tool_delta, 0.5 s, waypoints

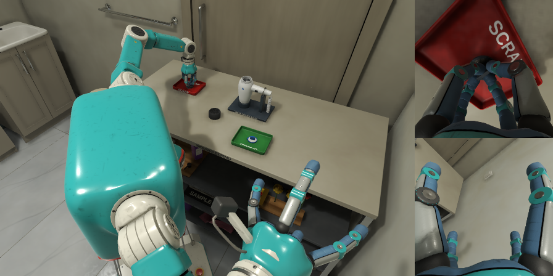R 134 327 204, 62 7 78, 78 -13 -61, 126, tips 0 -73 123, 72 0 123, 0 72 123, -72 0 123. L -105 770 1259, 0 100 1, 36 0 93, 17, tips 0 14 122, 6 0 123, 0 -17 123, -7 0 123. Base. Camera 796, -1 69 73, 100 1 0

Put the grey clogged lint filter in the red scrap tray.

R500500500500500500500 L500501498500500500505t500504500i504500500m500496500r496500500 B500500500
